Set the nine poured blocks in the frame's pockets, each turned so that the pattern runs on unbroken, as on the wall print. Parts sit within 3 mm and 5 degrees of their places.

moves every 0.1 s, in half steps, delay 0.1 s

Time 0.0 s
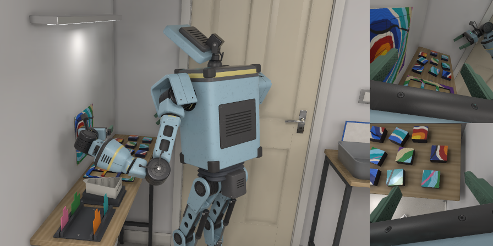C518 R464658742432573493482492598110e556664715 L408630615500508600600495500110e481652554

hold
B500500502
B499502507
B497504515
B496506523
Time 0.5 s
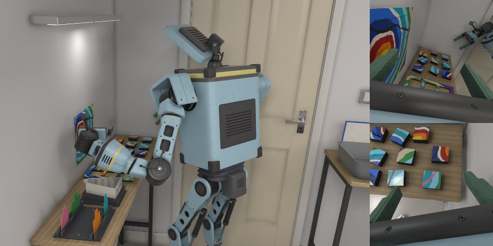C518 R462658740432573492481492598110e555664714 L409630613499508600600495502110e481652553

B495507530
B493509537
B492510544
B491512550
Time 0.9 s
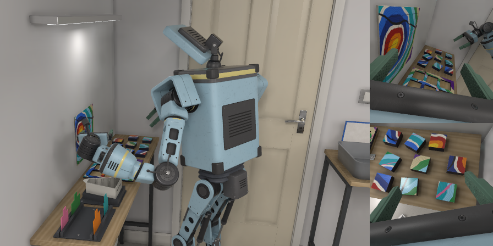C518 R453658728433573486472493596110e549664712 L412630596489508599599495511110e489652545

B490513556
B489514562
B488515567
B487517571
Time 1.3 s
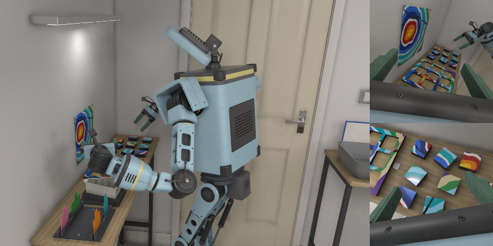C518 R439658704436573474456492589110e537664705 L421630567472508596596495528110e505652530

B487518575
B486518578
B485518581
B484519583
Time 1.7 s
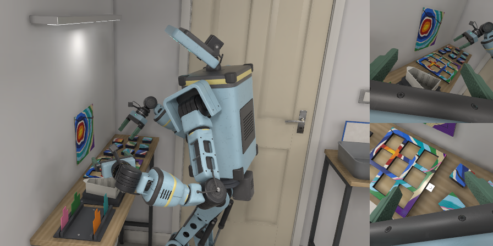C518 R427658669444573461437492577110e522664693 L441630532451508587587494549110e530652516

B484519584
B485519584
B485519584
B485519584
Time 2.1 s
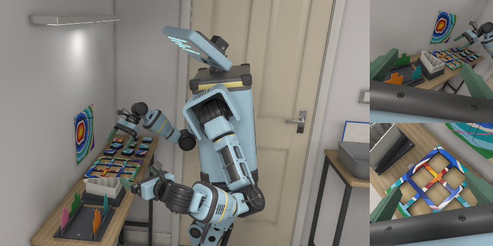C518 R423658629455573448419492559110e510664676 L472630499431508572572495569110e562652506

B485519583
B485519581
B485518577
B486517574
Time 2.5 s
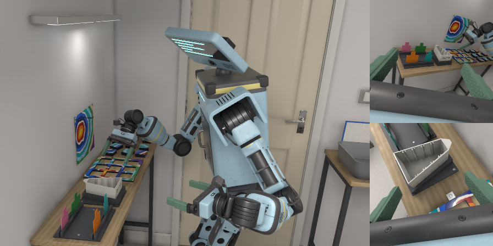C518 R430658590469573439407492537110e502664657 L508630476415508553553495585110e594652505

B488516570
B489515566
B489514560
B490513554
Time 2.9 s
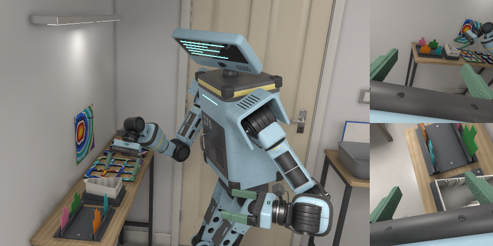C518 R442658560483573434402492517110e500664639 L542630464406508534534495594110e622652510

B491511548
B493510542
B494508535
B495507528
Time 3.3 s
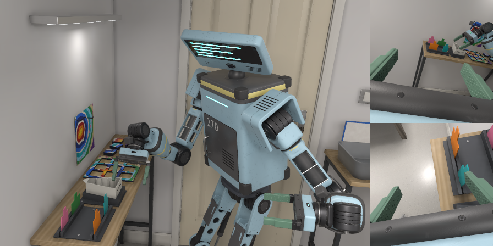C518 R454658541492573432400492504110e500664627 L567630460403508521521495598110e640652517

B496505521
B498503513
B499501506
hold
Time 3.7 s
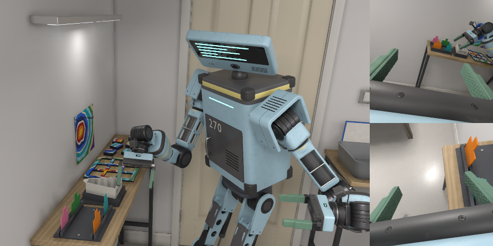C518 R460658534496573432400492498110e501664621 L577630460402508516515495599110e648652521

hold
hold
hold
R496502516500506500460
R489502537500512500460
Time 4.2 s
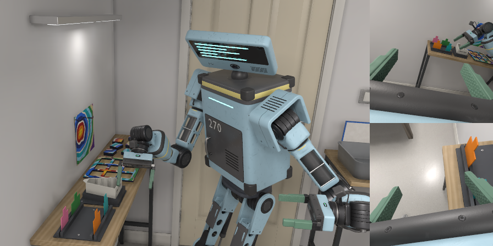C518 R460658534496573432400492498110e501664621 L577630460402508516515495599110e648652521

R484504560501520498460
R479506578501526498500
R473508591503532499500
R471508601503536499500e525522556
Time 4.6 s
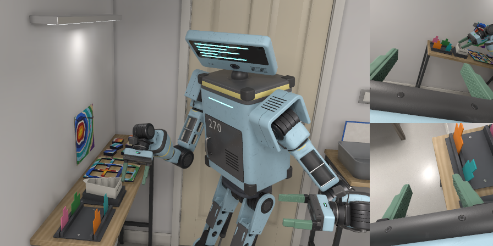C518 R457659546487573433401493512068e505667627 L577630460402508516515495599110e648652521

R471508603501536498500e530520553
R471510603501536498500e547518528
R471510603503536499500e552514515
R473510603503536499500e553510502
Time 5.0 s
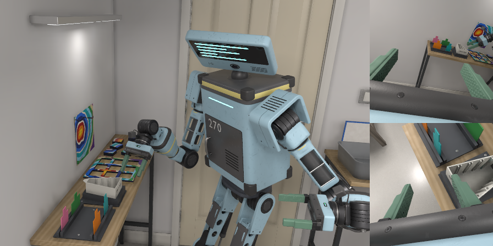C518 R450661568471574439407494537068e512672637 L577630460402508516515495599110e648652521

R470510604501536498500e545508506
R472514605501536498500e535508514
R471510603501536498500e530504512
R471510603501536498500e523502514
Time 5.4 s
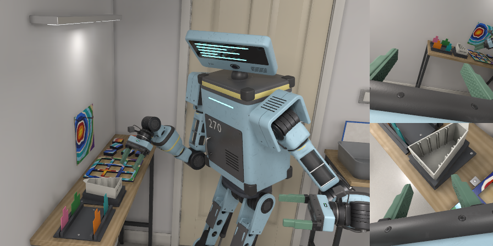C518 R444663593455574451423495563068e524674640 L577630460402508516515494599110e648652521

R471512603501536498500e516502519
R472516605502536496500e512504522
R472512605501538498500e507502514
R473510603501536498500e506500502
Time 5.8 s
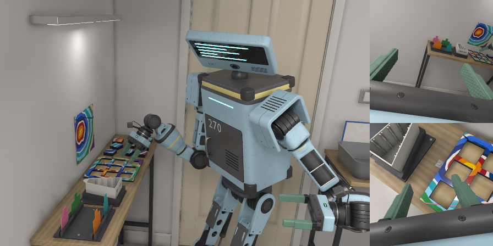C518 R438666613446575462439497579068e526674643 L577630460402508516515494599110e648652521

R473514603501536498500e501500503
R471512603501536498500e496500505
R472516605501536498500e492500499
R471514603500536500500e485498494
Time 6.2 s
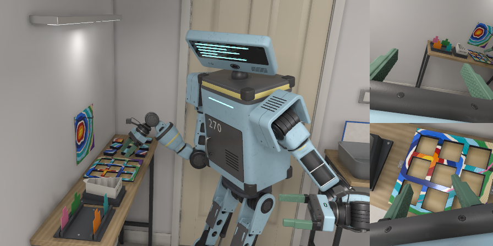C518 R432668635439576477463498593068e526674645 L577630460402508516515495599110e648652521

R471514603501538498500e477496473
R473514603501538498500e462490450
R473518601501536498500e457488456
R473520601501536498500e451488471
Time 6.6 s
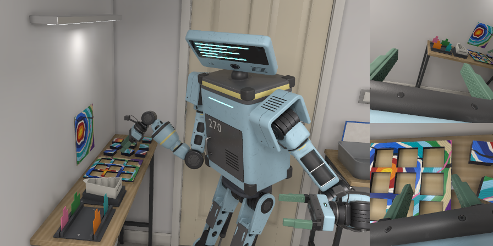C518 R426671658436577494489499599068e521673639 L577630460402508516515495599110e648652521

R473518603501536498500e446486478
R473520603500536500500e437482479
R471520603500536500500e433476479
R472522599501536498500e425468478
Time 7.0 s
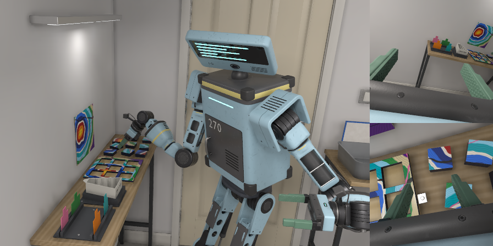C518 R420675680438577510516499599068e509670634 L577630460402508516515495599110e648652521

R473520593501534498500e427466487
R476522583501530498500e434470497
R481516566500524500500e447474498
R488512545500516500500e465482501
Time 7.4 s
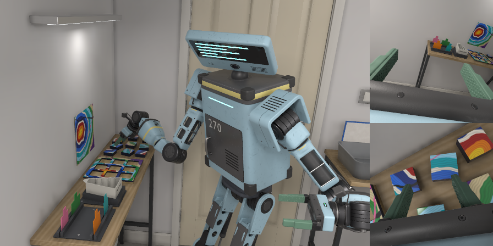C518 R415680700443578524539500592068e494664632 L577630460402508516515495599110e648652521

R493504521500508500500e484492502
R497500507
hold
hold
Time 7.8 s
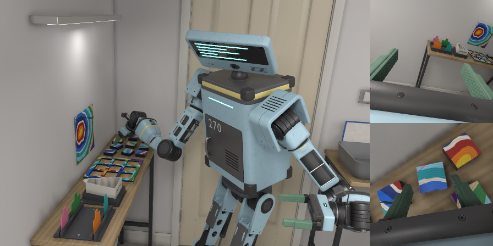C518 R413682706445579528546500589068e490662632 L577630460402508516515495599110e648652521

R490504504502502501500
R482508508e484488498
R481510509500502500500e479484493
R486512507500502500500e481486494
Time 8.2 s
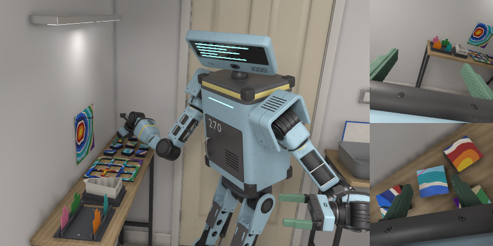C518 R411683707445578529547500588068e488661632 L577630460402508516515495599110e648652521

R489520506
R491524505
R494520504
R497514501
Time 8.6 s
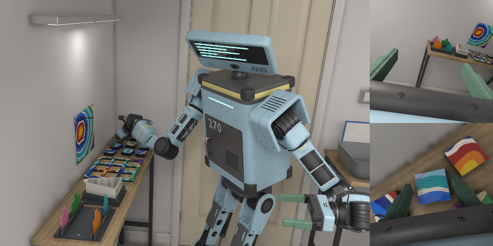C518 R409688709445578530548500588068e486659632 L577630460402508516515495599110e648652521

hold
hold
R500500500500500500476
hold
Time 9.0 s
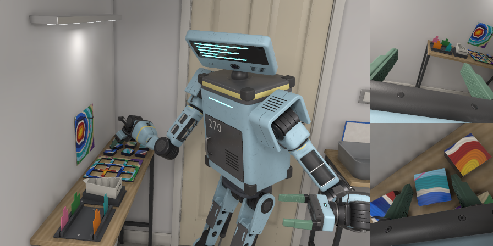C518 R408689709445578530548500588068e486659632 L577630460402508516515495599110e648652521

hold
hold
hold
hold
R500480500
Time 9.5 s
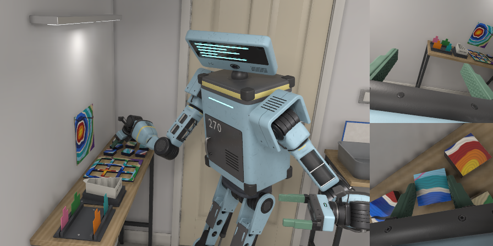C518 R408689709445578530548500588054e486659633 L577630460402508516515495599110e648652521

R501458498
R503444493500492500500
R506444485500482500500
R508454475500474500500
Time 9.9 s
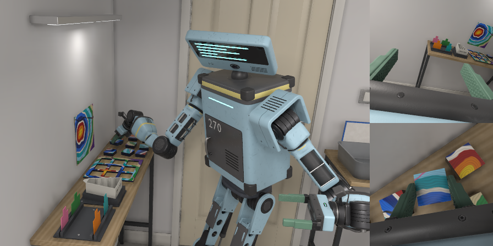C518 R409680708444578528544500590054e484658632 L577630460402508516515495599110e648652521

R509468467500466500500e510510513
R510482465500462500500
R511488468498462499500
R510494465498462499500
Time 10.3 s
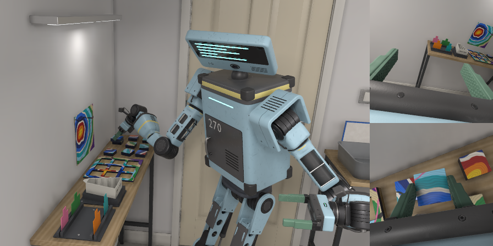C518 R411674701439578513521499598054e485659634 L577630460402508516515495599110e648652521

R510498465500462500500
R511500463500462500500
R512500466498462499500
R510500465498462499500
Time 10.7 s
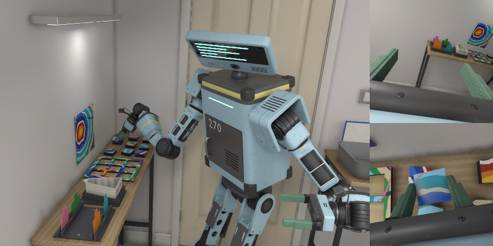C518 R413673693438578496492499600054e488661637 L577630460402508516515495599110e648652521

R510500465500462500500
R513500464499462502500e511510522
R513500464497462501500
R512502466498462499500
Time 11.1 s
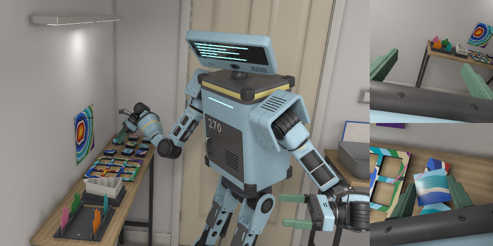C518 R416673685442578478465499594054e489663641 L577630460402508516515494599110e648652521

R510500465500462500500
R512500466500462500500
R512500466500462500500e512508533
R512500466498462499500e531518561
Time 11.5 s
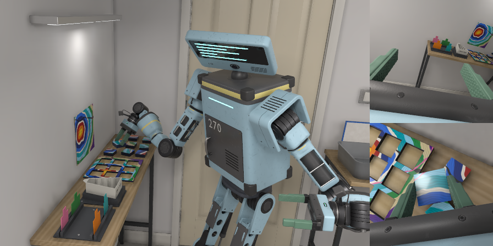C518 R418673678450578463440499580054e490664644 L577630460402508516515495599110e648652521

R512500466498462499500e540518577
R514500467498462499500e535512573
R512500466498462499500e525504565
R513500464497462501500e518500557
